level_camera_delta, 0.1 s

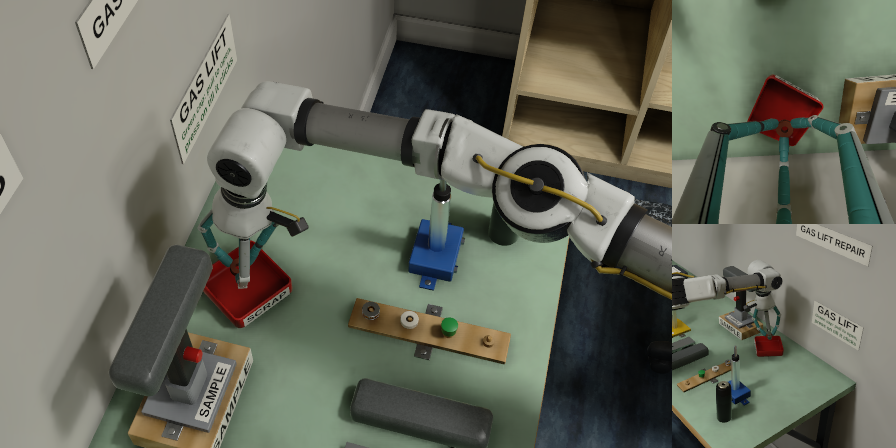R -183 1090 730, -15 98 8, -77 -7 -63, 20, tips 0 -16 199, 15 9 199, -14 8 199. Camera 1160, -3 80 59, 100 3 0

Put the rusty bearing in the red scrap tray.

R500506500500500500485t500517495i478487491m522486490
